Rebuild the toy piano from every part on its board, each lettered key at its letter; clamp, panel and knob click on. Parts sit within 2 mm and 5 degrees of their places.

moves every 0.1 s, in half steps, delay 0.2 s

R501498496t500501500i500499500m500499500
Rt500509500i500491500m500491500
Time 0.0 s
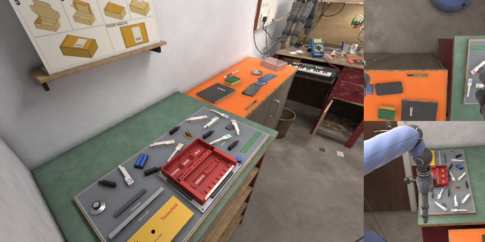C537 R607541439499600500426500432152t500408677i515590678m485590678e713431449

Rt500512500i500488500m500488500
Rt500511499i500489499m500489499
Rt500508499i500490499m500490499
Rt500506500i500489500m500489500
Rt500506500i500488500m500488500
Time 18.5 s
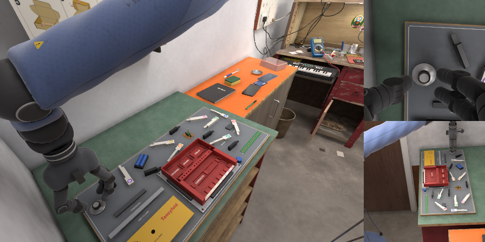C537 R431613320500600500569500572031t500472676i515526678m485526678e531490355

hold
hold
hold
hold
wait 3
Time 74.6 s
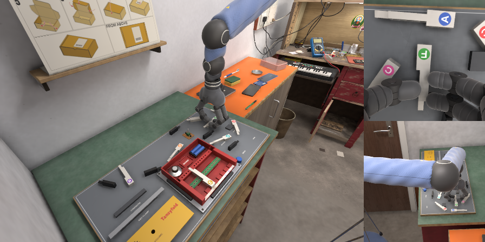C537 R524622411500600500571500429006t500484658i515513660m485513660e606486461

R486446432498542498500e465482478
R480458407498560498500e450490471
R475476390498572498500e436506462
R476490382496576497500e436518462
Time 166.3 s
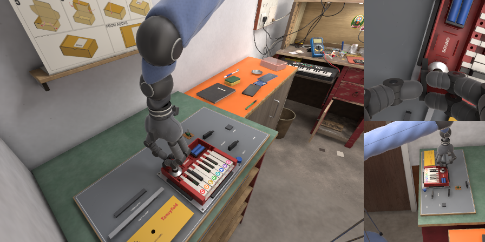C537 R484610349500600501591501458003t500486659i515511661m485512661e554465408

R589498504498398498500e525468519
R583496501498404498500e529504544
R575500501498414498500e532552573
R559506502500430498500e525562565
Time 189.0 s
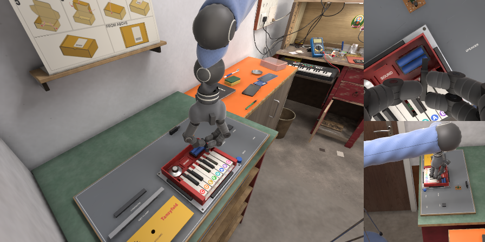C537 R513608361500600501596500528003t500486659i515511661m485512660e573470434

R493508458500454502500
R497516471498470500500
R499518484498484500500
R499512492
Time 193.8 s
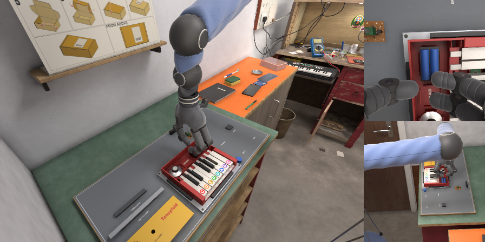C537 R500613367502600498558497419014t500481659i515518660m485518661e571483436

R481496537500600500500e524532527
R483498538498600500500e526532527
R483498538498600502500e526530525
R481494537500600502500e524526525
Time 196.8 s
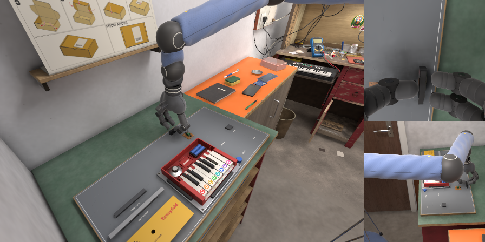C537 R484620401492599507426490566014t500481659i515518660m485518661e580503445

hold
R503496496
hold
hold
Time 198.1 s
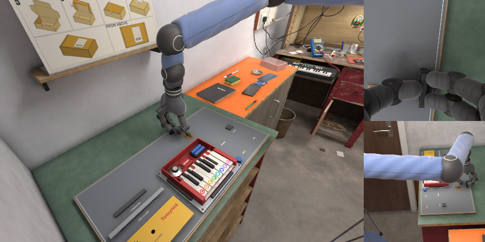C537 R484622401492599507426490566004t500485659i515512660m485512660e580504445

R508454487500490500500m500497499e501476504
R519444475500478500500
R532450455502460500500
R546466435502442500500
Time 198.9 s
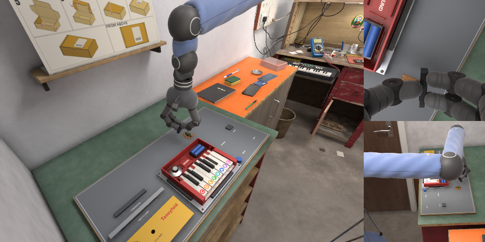C537 R493610388489599504405489529003t500485659i515511660m485511660e584495448

R571498399498404500500e495494495
R565498408498414500500
R552506426498432498500
R536508444498450498500
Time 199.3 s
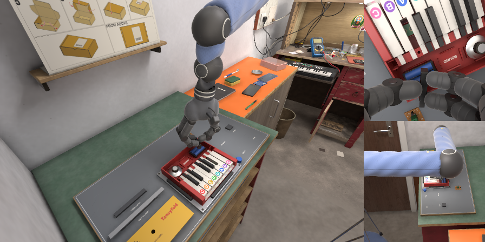C537 R508609366489599497409489460003t500486659i515511660m485511660e583492447

R522512467498472498500
R511508486498488500500
R505504495500496500500
R503500496500498500500
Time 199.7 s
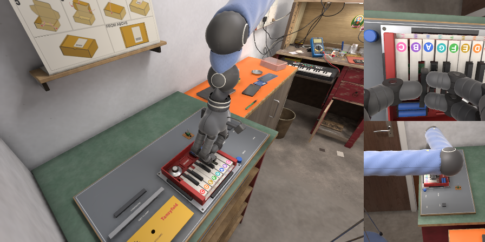C537 R516612354492599493431489429003t500485659i515511660m485511660e580494445

hold
R501498496
hold
Rm500496498
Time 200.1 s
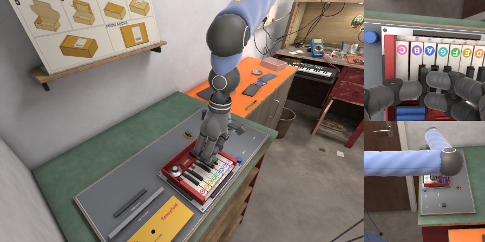C537 R517612354492599492432489427003t500485659i515511660m485511660e580494445

hold
hold
R502498498500500498500
R504498501503500494500
R504498501505500495500
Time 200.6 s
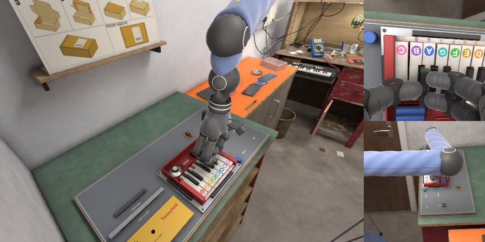C537 R517613354492599492432489427003t500485659i515511660m485511660e580495445

R502500498
R503502496
R503506496
R500508498
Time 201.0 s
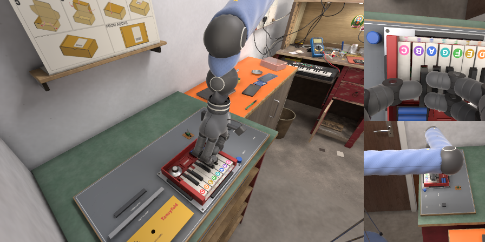C537 R517613354495600494432492427003t500485659i515511660m485511660e578494444

R500510498e498504500
R500510498
R500496498
hold
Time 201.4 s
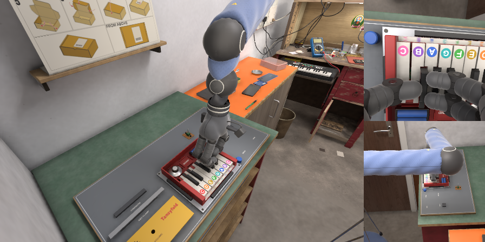C537 R517614354495600494432492427003t500485659i515512660m485511660e578495443

hold
hold
hold
hold
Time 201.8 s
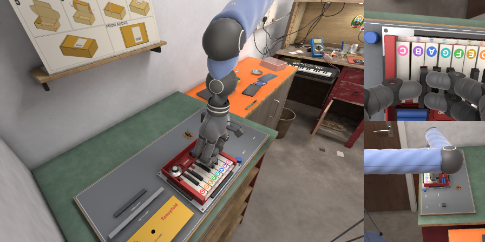C537 R517614354495600494432492427003t500485659i515511660m485511660e578494443

hold
R502494498i500499501
R502492498
R503494496500498500500
R503498496
R502504498
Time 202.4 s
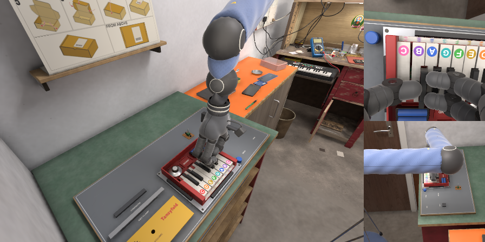C537 R517614354495600494432492427003t500485659i515511661m485511660e578494443

R500508498
R500510498
R502496498
hold
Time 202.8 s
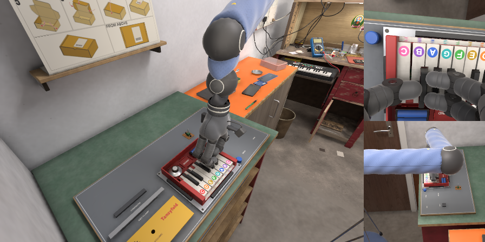C537 R517614354495600494433492426003t500485659i515511661m485511660e578494443

hold
hold
hold
hold
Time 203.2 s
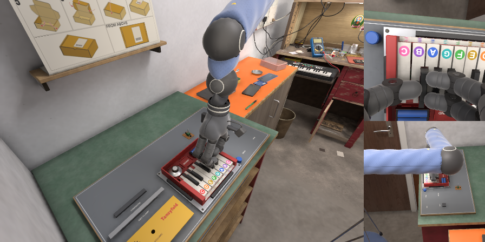C537 R517614354495600494433492427003t500485659i515511661m485511660e578494443

R501496496
R501494496
R500494498
R500494498
hold
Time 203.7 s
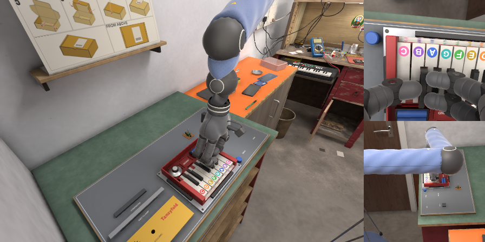C537 R517614354495600494433492427003t500485659i515511661m485511660e578494443

hold
hold
Ri500498499m500497498
R500498498498500498500
R500500498
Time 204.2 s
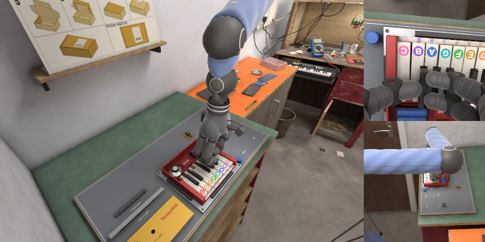C537 R517613354495600494433492427003t500485659i515511661m485511660e578494443

R502504498498500498500
R503508496
R503508496
R500506498
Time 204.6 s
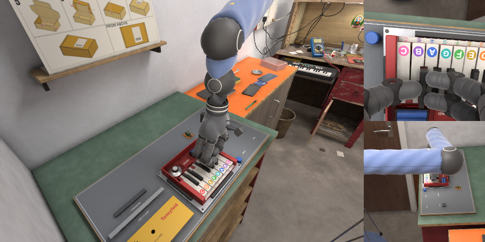C537 R517614354496600493433492427003t500485659i515511661m485511660e578495443

R500504498
hold
R502500498
hold
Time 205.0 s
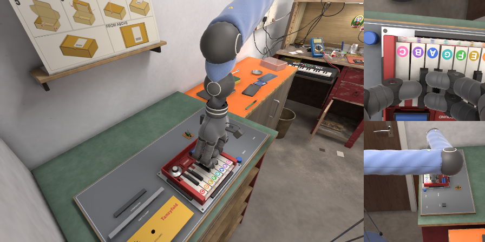C537 R517616354497600493433492427003t500485659i515511661m485511660e578496443

hold
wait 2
Rt500502499i500499499m500498499
Rt500501500i500499500m500499500
Rt500499500i500501500m500501500
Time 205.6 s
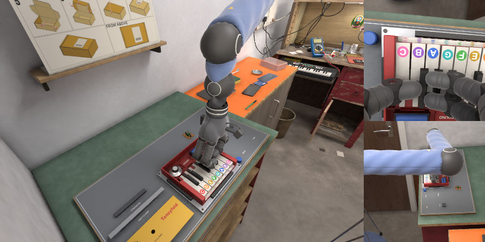C537 R517616354496600493433492427003t500485659i515511661m485511659e578496443

Rt500497500i500503500m500503500
Rt500495500i500505500m500505500
Rt500495500i500508500m500507500
Rt500498500m500507501
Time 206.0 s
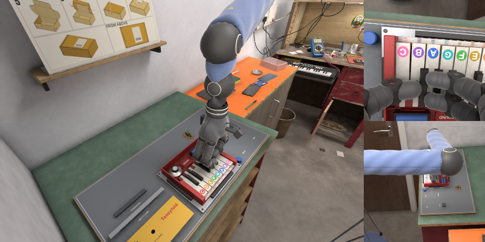C537 R517616354496600493433492427005t500484659i515512660m485511659e578496443

Ri500505500m500506501
Ri500503500m500505501
Ri500501500m500504501
R500496498i500499500m500503502
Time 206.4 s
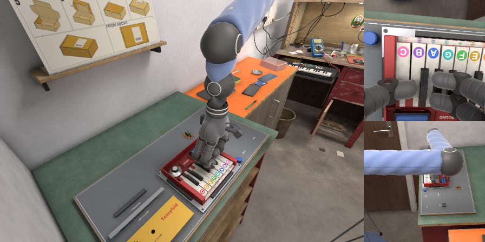C537 R517616354496600493433492427016t500480659i515519660m485518659e578496443

R500488498500498500500m500502502
R497482506500494500500
R490476521502488500500m500499500
R481476537502480498500m500497499
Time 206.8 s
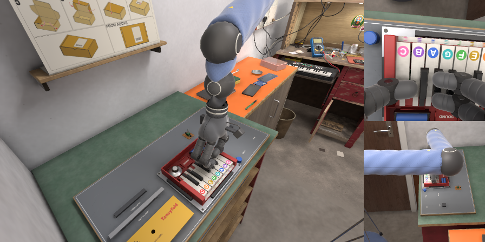C537 R517616354496600493433492426018t500480659i515519660m485521661e578496444

R470484556504470499500e511480508
R463494573504462499500e511478508
R454496587504454499500
R451496593506450499500
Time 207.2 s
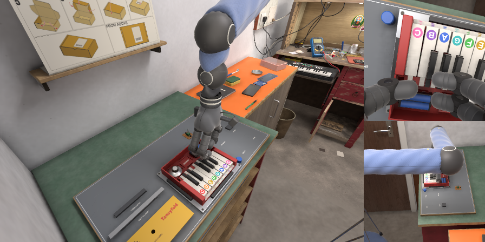C537 R513612362498600494444494417016t500480659i515519660m485519660e580492445

R453500593506450501500
R456500586506454501500
R465506571506462501500e498490498
R473508550506472503500e495494495
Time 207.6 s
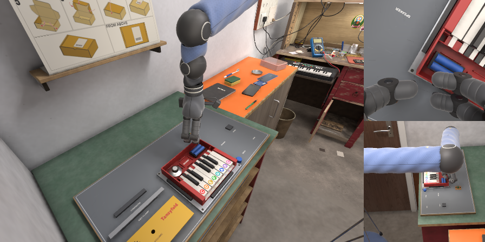C537 R503612382500600497476497403016t500480659i515519660m485519660e582488447

R483508529504482503500
R493504515
R499502506502496500500
R500500502
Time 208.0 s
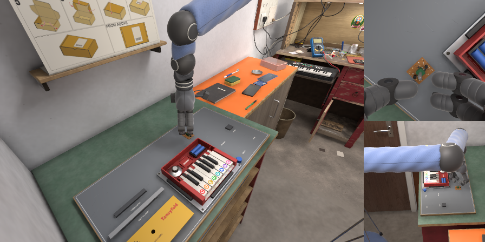C537 R497614394500600499498499400016t500480659i515519660m485519660e582486446

hold
hold
hold
hold
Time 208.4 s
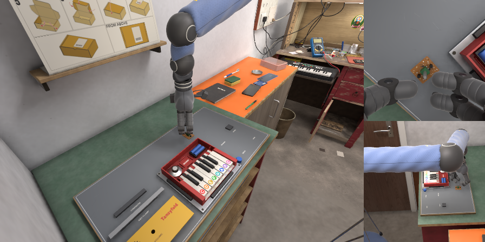C537 R497615395500600500500500400016t500480659i515519660m485519660e582486446

hold
R502500498
R504506499
R504512499
R502514498
R500514498
R500514498
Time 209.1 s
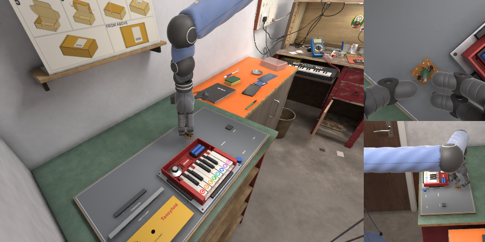C537 R497616395500600500500500400016t500480659i515519660m485519660e582487446

R502510498
R502504498
hold
hold
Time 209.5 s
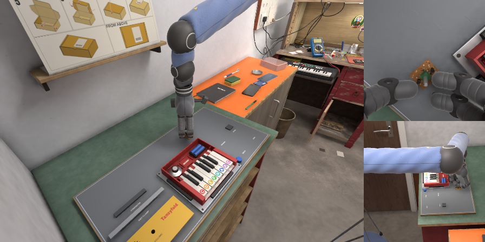C537 R497620395500600500500500400016t500480659i515519660m485519660e581490446

Rt500504499i500496500m500496500
Rt500505499i500495500m500495500
Ri500495500m500495500
Rt500503500i500495500m500495500
Rt500503500i500495500m500495500
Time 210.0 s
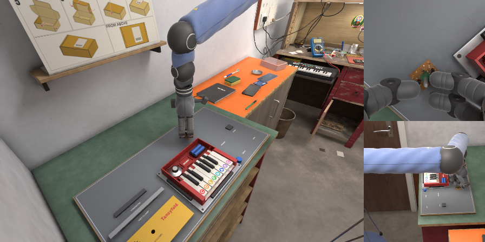C537 R497620395500600500500500400009t500484658i515515660m485515660e582490446

Rt500503500i500495500m500495500
Rt500504500i500495500m500495500
Rt500504500
Rt500500499i500499499m500500499
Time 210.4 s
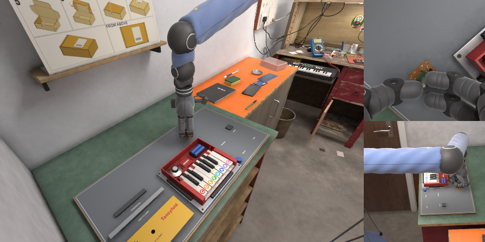C537 R497620395500600500500500400000t500487659i515509660m485509660e582490446

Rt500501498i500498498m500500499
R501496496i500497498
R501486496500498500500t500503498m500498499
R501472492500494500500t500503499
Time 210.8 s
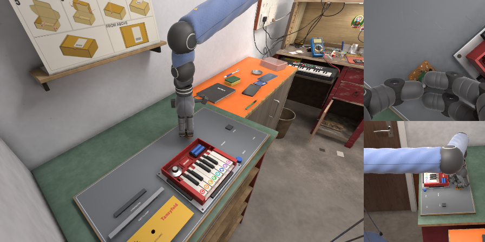C537 R497620395500600500500500400000t500488658i515509660m485508659e582490446

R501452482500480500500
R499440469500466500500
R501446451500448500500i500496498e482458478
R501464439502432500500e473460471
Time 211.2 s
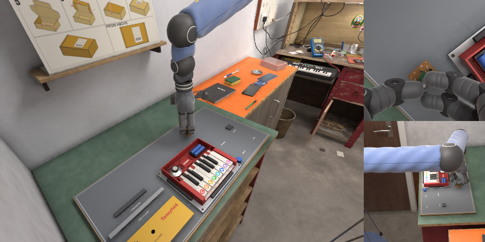C537 R497613393500600500510500400000t500488658i515509660m485506659e582487446

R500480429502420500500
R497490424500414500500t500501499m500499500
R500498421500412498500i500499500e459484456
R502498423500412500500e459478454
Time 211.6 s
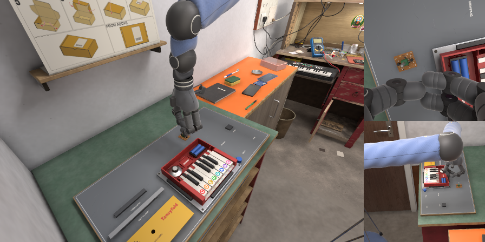C537 R497607380499600501558501418000t500490657i515506659m485506659e577478441

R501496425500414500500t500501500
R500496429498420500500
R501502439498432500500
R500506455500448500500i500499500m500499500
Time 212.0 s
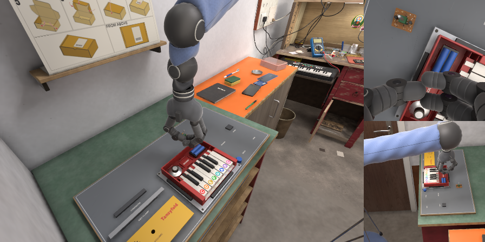C537 R496607364499600501595501469000t500490657i515505659m485505659e568473431

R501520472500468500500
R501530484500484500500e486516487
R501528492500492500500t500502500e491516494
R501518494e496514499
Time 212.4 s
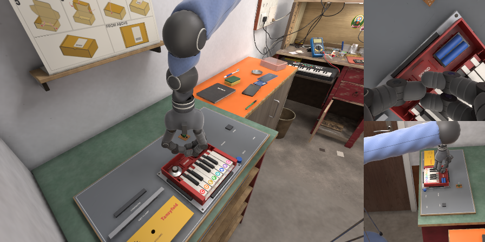C537 R496611356500600501600500502000t500490657i515505659m485505659e563473425

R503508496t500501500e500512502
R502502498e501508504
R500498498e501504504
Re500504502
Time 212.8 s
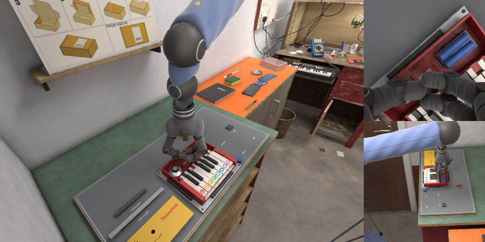C537 R496615356500600501600500504000t500491658i515505659m485505659e561475423

hold
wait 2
R502496498t500499500i500501500m500501500
R502494498t500495501i500506501m500506501
R502488498t500491501i500511501m500511501
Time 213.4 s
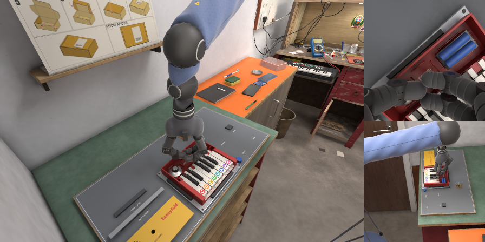C537 R496615356499600501600501504000t500491658i515505659m485505659e561475423

R500482498t500491501i500512501m500512501
R500472498t500494500i500508500
R503464496m500504500
R503460496
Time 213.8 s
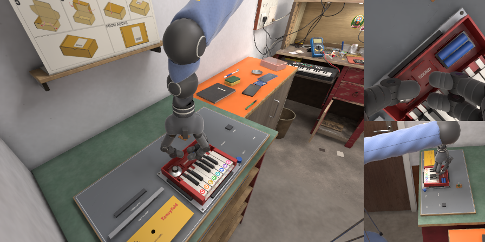C537 R496612356499600501600501504012t500482659i515516660m485516660e562474424

R500462498
R500472498500500500500
R500482498
hold
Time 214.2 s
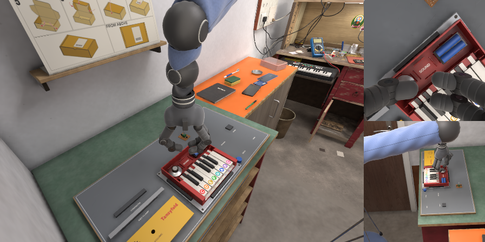C537 R496605356499600501600501504016t500480659i515518660m485519660e563470425

hold
R503498496
hold
hold
R500502498
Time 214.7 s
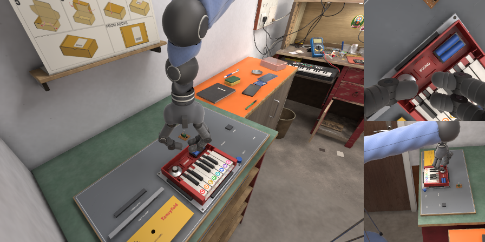C537 R496604356499600501600501504016t500480659i515518660m485519660e564469425

R500512498e496508497
R502528498e494518497
R504538499500502500500e494526501
R502532498
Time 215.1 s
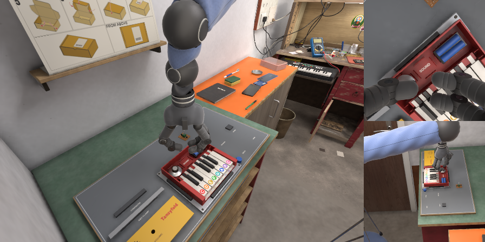C537 R496606356499600501600501504016t500480659i515518660m485519660e564469424

R500520498
R502510498500500502500
hold
R502498498
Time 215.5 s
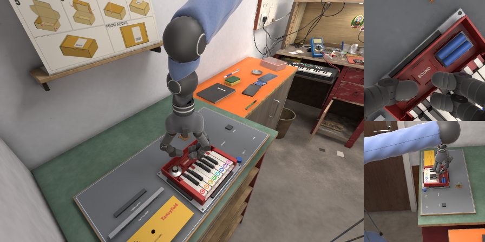C537 R496612356500600500600500503016t500480659i515518660m485519660e562473424

R501498496
hold
hold
hold
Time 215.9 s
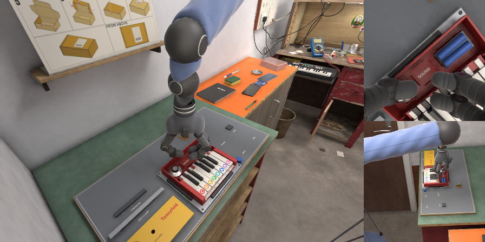C537 R496613356499600500600501503016t500480659i515518660m485519660e562474424

R501498508500504500500
R500498524500510500500
R499498549500518500500
R498496571500526500500
R495496595500534500500
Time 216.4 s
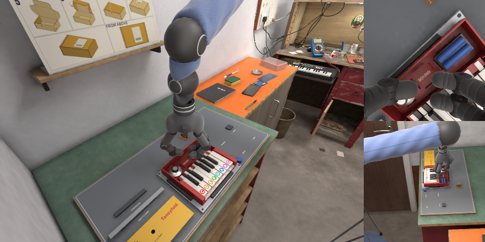C537 R496613358499600500600501500016t500480659i515518660m485519660e564474426

R495498609500540498500e542510548
R494502603500538498500e538510539
R495504582502532500500e527514529
R499506553502520500500e519516520
